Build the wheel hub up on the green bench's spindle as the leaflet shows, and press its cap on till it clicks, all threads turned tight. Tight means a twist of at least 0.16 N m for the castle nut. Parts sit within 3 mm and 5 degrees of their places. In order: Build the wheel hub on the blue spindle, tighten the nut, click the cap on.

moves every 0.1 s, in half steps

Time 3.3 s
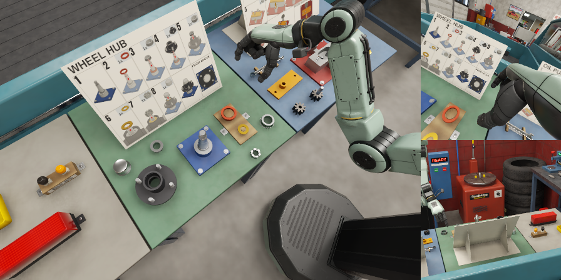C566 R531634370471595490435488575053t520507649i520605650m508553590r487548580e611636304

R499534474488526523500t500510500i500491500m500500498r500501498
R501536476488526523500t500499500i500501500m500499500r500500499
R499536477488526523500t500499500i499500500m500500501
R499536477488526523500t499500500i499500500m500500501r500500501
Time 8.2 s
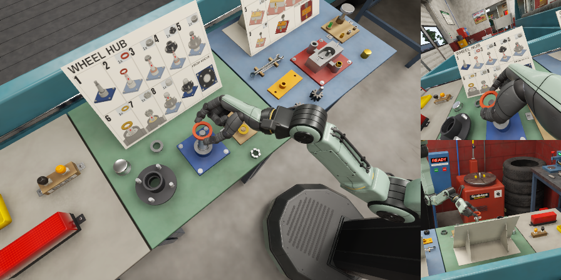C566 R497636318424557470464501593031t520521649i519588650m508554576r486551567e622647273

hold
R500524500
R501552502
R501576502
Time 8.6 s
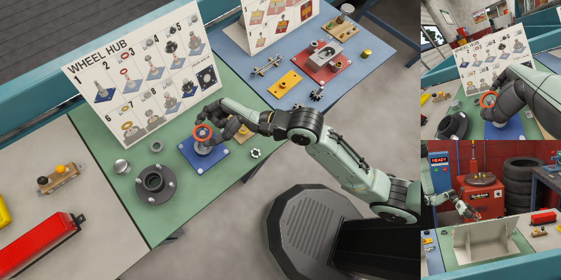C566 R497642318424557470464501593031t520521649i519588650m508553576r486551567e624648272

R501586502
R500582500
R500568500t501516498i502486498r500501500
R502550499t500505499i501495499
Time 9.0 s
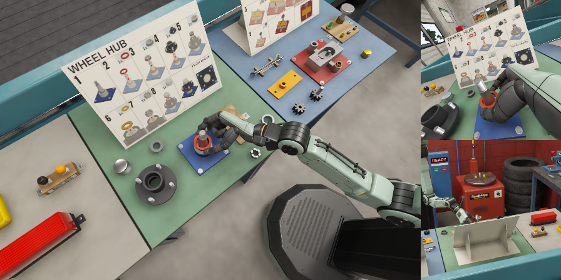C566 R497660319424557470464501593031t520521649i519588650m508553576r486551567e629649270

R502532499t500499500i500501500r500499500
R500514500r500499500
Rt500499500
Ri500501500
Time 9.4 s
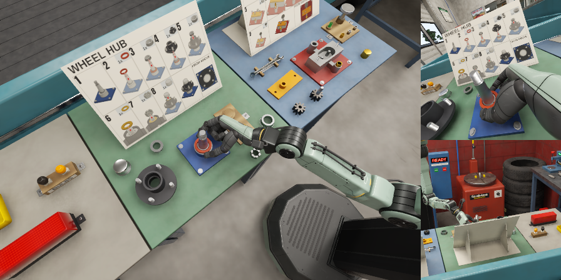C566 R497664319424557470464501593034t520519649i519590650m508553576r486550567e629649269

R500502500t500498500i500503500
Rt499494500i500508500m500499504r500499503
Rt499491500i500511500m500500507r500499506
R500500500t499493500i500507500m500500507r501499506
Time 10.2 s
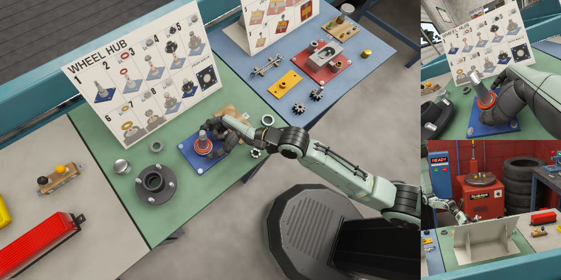C566 R500663320423558472467502594045t519512649i519600650m508552588r486548578e632649268

R558492514500528497500
R556492510499534496500t501508500i501492500m500500499r500500499
R556494510499536496500t500502500i500498500m500500501r500500501
R556496513499536496500t500505500i500495500m500500499r499500500
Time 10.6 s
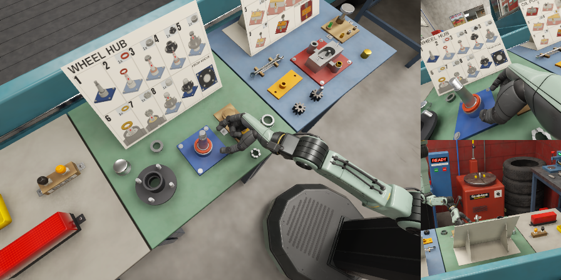C566 R513662323420560491490503599037t520517649i520595650m508552589r487549579e641650264

R556496513499534496500t500498500i500502500m500500501r500500501
R556496513500534494500t500498500
R554498515500536494500
R553500513499536496500
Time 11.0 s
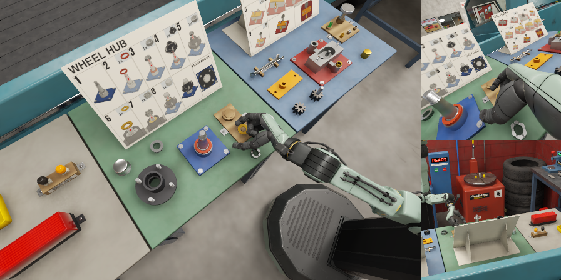C566 R526661327423562512517503598039t520516649i520596650m508552590r487548580e646650262

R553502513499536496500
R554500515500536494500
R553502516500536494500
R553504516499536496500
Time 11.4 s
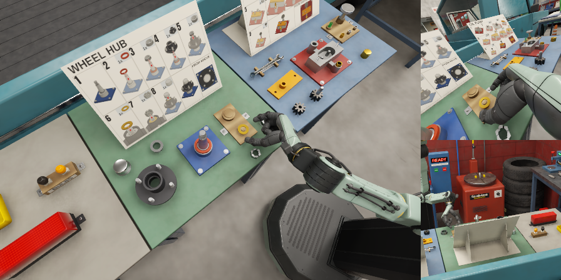C566 R538662331431565531543502590040t520515649i520596650m508552590r487548580e647650261

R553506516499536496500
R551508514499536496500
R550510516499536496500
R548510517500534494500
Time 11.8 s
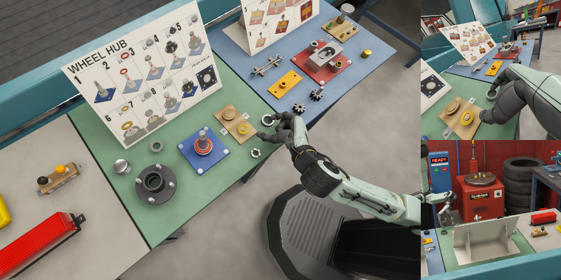C566 R551663335443567548566502575040t520515649i520596650m508552590r487548580e646650262

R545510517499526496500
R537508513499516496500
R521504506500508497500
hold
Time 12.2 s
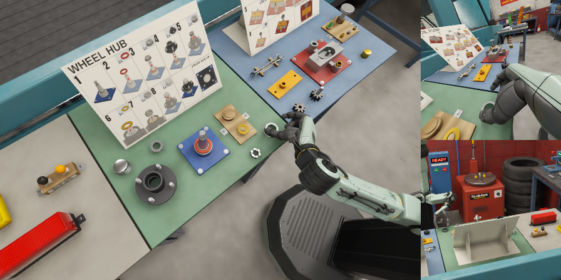C566 R559665338451568555575500566040t520515649i520596650m508552590r487548580e646650262

hold
R498500501
R502498493
R509494474
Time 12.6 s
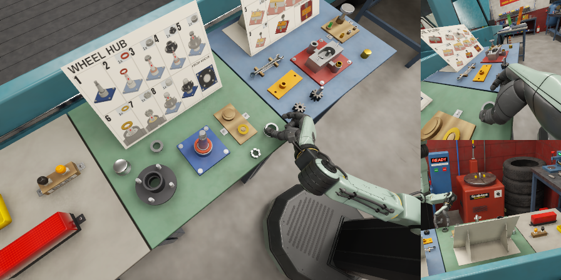C566 R559665337452568555575500566040t520515649i520596650m508552590r487548580e646650262

R512494461
R509500464
R508506475
R504506489
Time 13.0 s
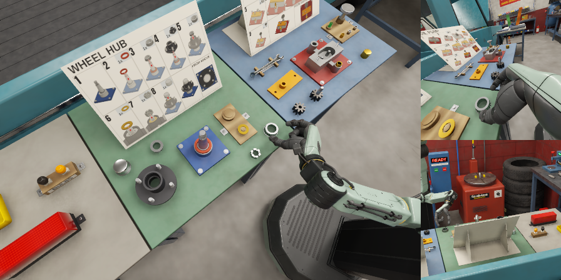C566 R561665330452568555575500566040t520515649i520596650m508552590r487548580e650649262

hold
hold
R486516514
R474530528498502501500t500502500i500498500
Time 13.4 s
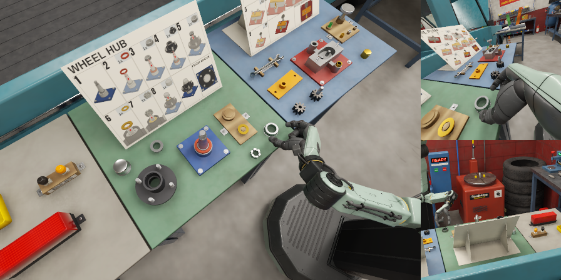C566 R560666331452568555575500566040t520515649i520596650m508552590r487548580e649650262

R474532528t500505500i500495500
R480528520
R491514511t500505500i500495500
R500504503t500504500i500495500
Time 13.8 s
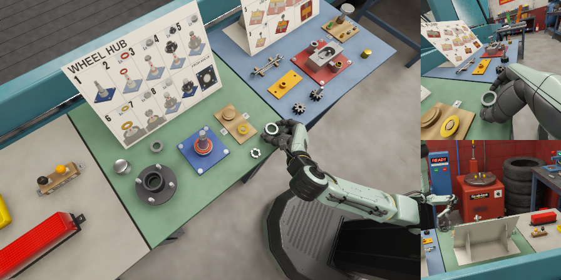C566 R556672335452568555576501565033t520520649i520591650m508552590r487548580e645650262

Rt499504500i499495500
Rt499504500i499495500
Rt499504500i500495500
R499502498499500498500t500505500i500499500
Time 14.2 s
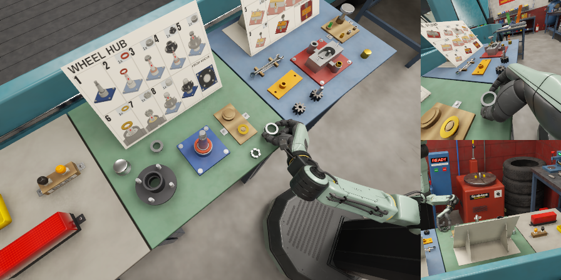C566 R556672335452568555576501565027t520524649i519588650m508552590r487548580e645650262

Rt500503499i500496499
Rt500510498i501489498m500500497r500500498
Rt500516496i502481496m500499496r500500496
Rt501519496i503479495
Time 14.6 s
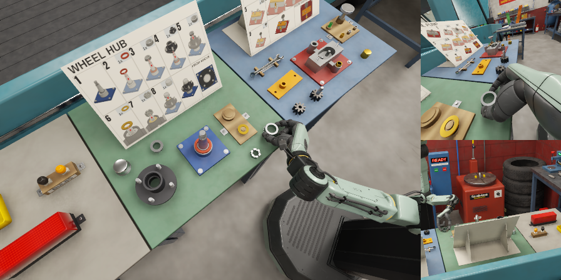C566 R556672335452569555576501565024t520526649i520586650m508552587r487549578e644650262

R500496500t501519496m500500496r500500496
R497476500500498500500m500500496r500500497
R492454499500494500500m500500496r500500497
R483446496500482500500m500500496r500501497
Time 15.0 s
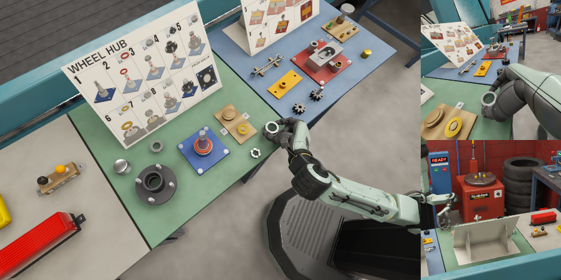C566 R555667335451569554574501567024t519526648i520586650m508552582r487549574e644650263

R474448493500472500500
R465448490501468502500m500500496r500501497
R457450489501466502500
R449452486500464500500m500501497r500501497
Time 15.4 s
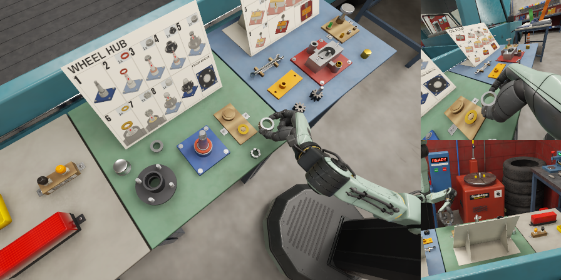C566 R547656333440569541556501583024t519526649i520586650m508552578r487550570e644650262

R443452485500466500500
R440452485501466502500
R438454482501464502500t503519496m500502499r500501499
R436456483500466503500
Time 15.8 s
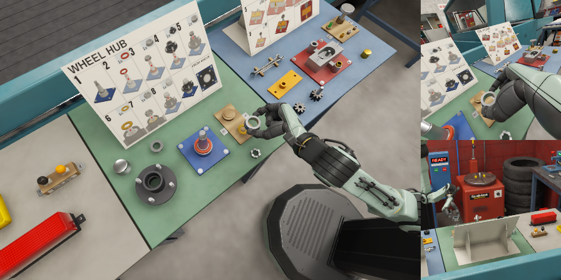C566 R533645328431569523532500595024t519526649i520586650m508553576r487551568e638650264

R436458483498466501500
R436462483500466500500
R435466484501466502500
R435474484498464501500
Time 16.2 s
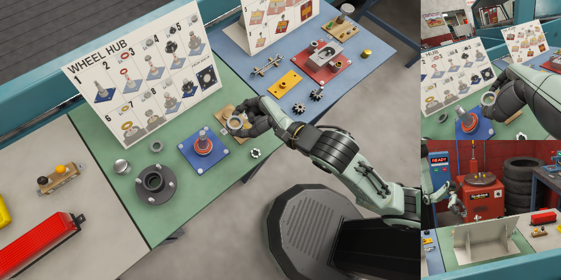C566 R518637324428569505507500600025t520526649i520586650m508554576r487551568e628649268

R435478484498464501500
R436486486500466500500
R437494488500468500500
R443502488498474501500
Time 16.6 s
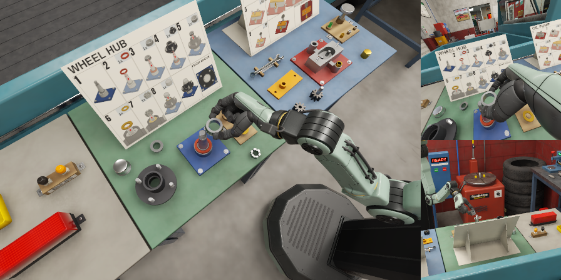C566 R503634320429569486480500598025t520526649i520586650m508554576r487551568e618647272

R451508489498484501500
R472506492
R492504496500498500500
hold
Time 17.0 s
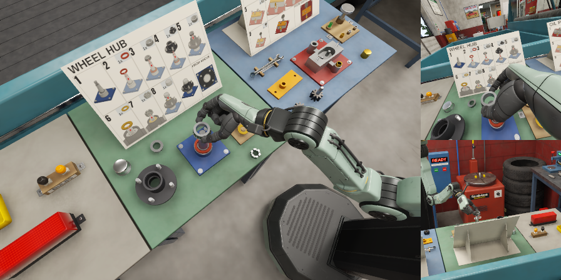C566 R497635318430569480473501596025t520526649i520586650m508554576r487551568e615645274

hold
R504522502498500501500
R504546502496500501500
R503568500
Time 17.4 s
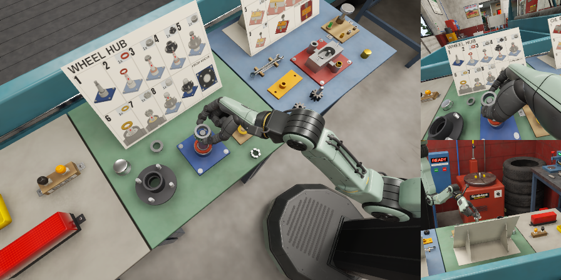C566 R497640318430568479473502596025t520526649i520586650m508554576r487551568e617646273

R501578502
R501574502
R501560502t502515497i501486497
R502546499t501505499i501495499
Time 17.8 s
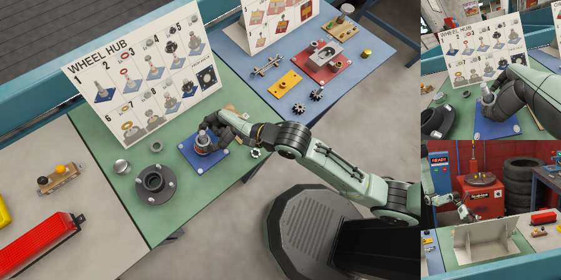C566 R497656318430568478473503596025t520526649i520586650m508554576r487551568e623648271

R502530499t500499500i500501500
R502514499
Rt500499500i500501500
hold
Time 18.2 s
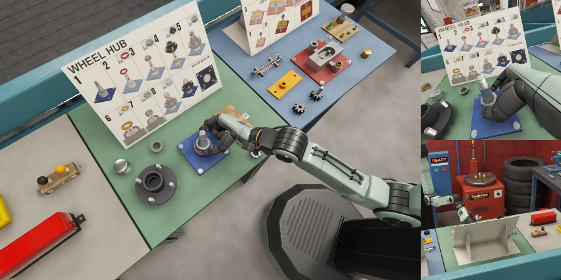C566 R497660318430568479473502596028t520524649i520588650m508554576r487551568e625648270

R500502500t500497500i500503500
Rt500493500i500507500m500499504r500499503
Rt500491500i500509500m500498508r500498507
Rt500494500i500506500m500498509r500497508
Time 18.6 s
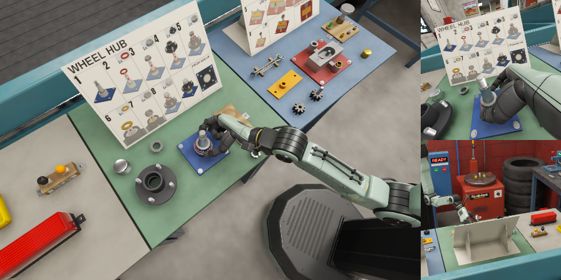C566 R497660318430568479473502596038t520517649i520595650m508553581r487550572e625648270

Rm500499509r500498508
R501494502
R510464505500496500500m500500504r500500503
R515432506500490500500
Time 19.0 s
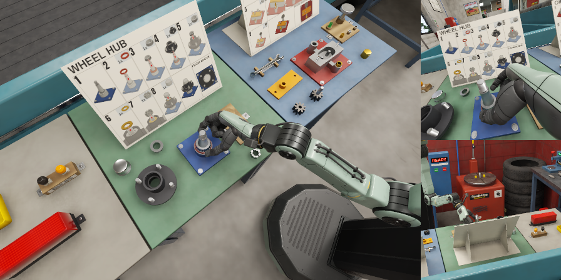C566 R499654319430568477471502596040t520515649i520597650m508552589r487548579e624648271

R505414503500484500500r500500501
R485410497500478500500
R463422487500476500500
R454444479500478500500
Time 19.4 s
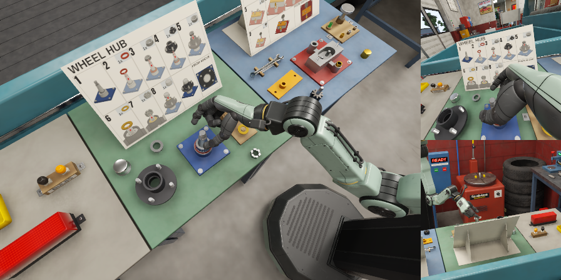C566 R494637316435568467456502590040t520515649i520597650m508552589r487548579e615645276

R469470485501486502500
hold
R502498499
R501498502500500500500
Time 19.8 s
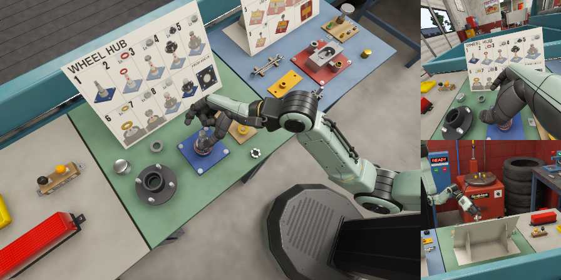C566 R492634315436568464452501588040t520515649i520597650m508552589r487548579e611644278

hold
hold
Rt500497501i501505501m500500505
R502500499t500489501i504514501m499503524
